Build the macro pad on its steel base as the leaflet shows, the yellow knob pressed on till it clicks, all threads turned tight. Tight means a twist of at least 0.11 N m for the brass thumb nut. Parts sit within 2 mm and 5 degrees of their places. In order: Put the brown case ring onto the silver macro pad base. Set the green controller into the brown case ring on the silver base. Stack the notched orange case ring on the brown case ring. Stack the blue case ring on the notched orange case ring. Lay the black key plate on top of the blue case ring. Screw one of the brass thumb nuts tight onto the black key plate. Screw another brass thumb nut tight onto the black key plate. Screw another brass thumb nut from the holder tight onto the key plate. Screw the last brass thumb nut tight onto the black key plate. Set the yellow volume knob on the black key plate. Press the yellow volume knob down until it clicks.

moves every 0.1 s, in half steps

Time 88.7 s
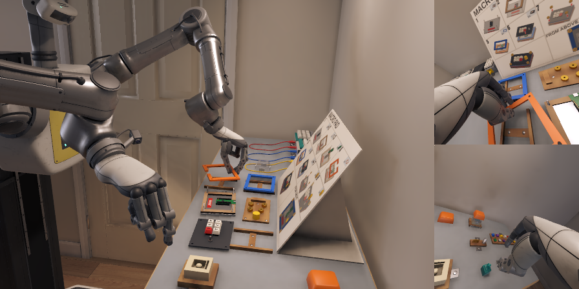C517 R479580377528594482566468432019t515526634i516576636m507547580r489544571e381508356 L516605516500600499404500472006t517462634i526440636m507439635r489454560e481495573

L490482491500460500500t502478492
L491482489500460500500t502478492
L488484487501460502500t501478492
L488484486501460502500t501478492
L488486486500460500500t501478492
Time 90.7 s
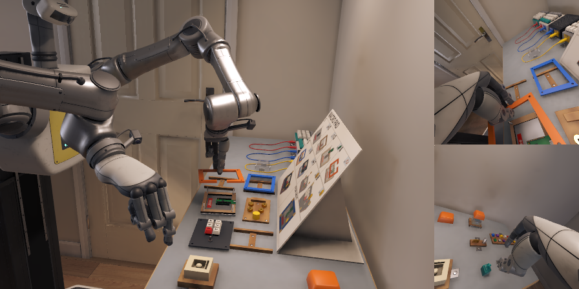C517 R479580377528594482566468432019t515526634i516576636m507547580r489544571e381509356 L504598499501600500515499401006t517462634i526440636m507439635r489454560e485503542

L486500482500460500500t501478492
L484500483500460500500t501478492
L484500483500460500500t501478492
L485500484498460501500t501478492
L485500484498460501500t501478492
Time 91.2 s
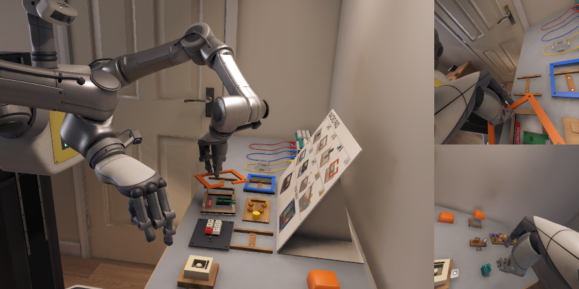C517 R479580377528594482566468432019t515526634i516576636m507547580r489544571e381509356 L501598493501600500549500413006t517462634i526440636m507439635r489454560e487508540

L487500484498460501500t501478492
L485500484500460500500t501478492
L487500484500460500500t501478492
L484502483498460501500t501478491
L485502484498460501500t501478491e505512502
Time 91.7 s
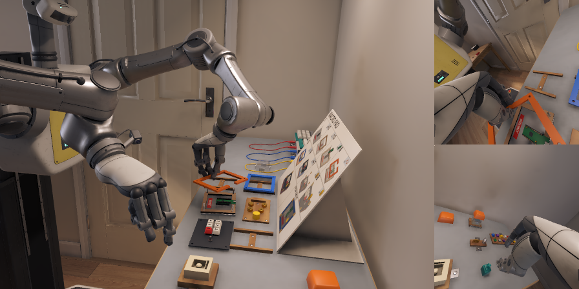C517 R479580377528594482566468432019t515526634i516576636m507547580r489544571e381509356 L498599488501600500577500436006t517461634i526440636m507439635r489454560e488512540

L485504484498460501500t501478492
L487504484500458500500t501478492
L487506484500458500500t501478492
L488506486497460499500t501478492
L486508486498460501500t501478492
